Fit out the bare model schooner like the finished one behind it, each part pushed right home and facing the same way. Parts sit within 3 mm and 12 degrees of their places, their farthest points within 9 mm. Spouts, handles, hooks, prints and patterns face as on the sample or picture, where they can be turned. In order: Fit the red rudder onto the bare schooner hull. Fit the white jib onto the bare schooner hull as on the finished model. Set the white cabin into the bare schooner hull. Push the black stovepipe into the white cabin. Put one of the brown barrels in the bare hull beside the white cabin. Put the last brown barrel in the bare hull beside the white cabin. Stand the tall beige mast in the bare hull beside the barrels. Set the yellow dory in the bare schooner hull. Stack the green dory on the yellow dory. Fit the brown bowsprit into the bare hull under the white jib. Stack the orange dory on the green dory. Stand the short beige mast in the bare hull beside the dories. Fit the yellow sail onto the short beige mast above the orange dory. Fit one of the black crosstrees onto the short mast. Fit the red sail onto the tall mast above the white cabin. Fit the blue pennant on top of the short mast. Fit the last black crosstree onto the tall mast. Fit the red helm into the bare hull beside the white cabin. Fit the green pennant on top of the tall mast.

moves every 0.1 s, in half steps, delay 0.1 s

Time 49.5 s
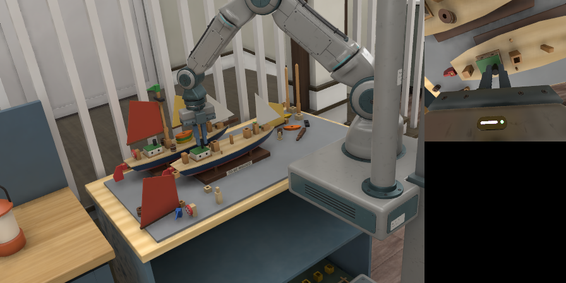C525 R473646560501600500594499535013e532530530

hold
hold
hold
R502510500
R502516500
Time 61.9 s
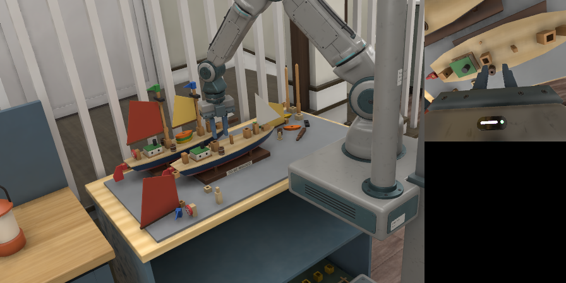C525 R489643568500600502595500530029e542523530

R535492604
R541498603
R549506601498500500500
R556510596
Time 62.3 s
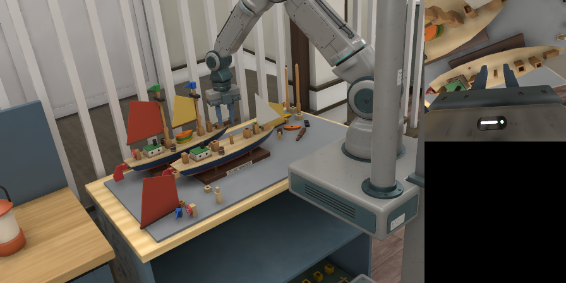C525 R496641589500600502595500530033e545525540

R565514589
R572518582
R580522575
R585528568
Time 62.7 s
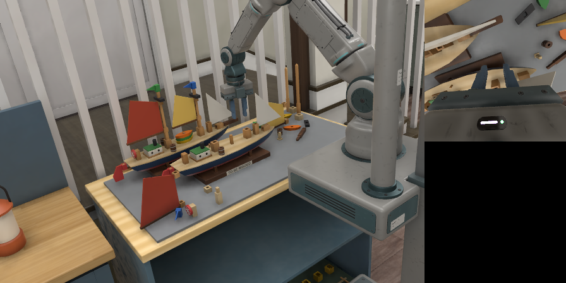C525 R510644607500600501595500530033e550529551

R591532556500498500500
R594534547
R596538537
R593542526
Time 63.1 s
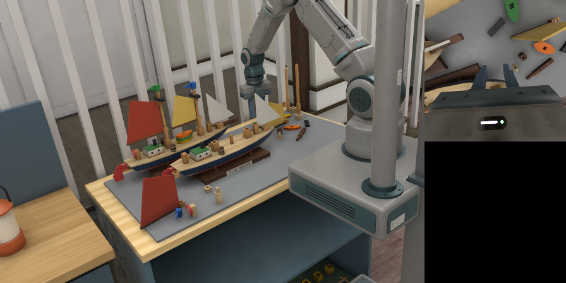C525 R528651618500600500595500531033e557531560

R582544517
R569544509498500500500
R548544503
R530540501
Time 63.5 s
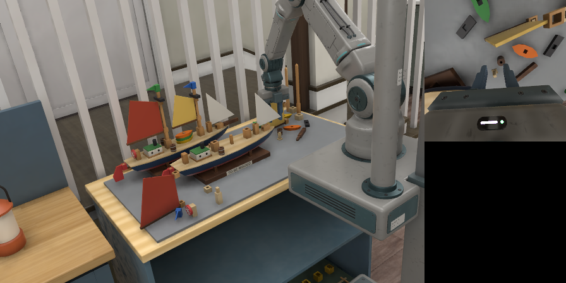C525 R544660621500600500595500531033e564534566

R512532500
R504520501
R500510500
hold
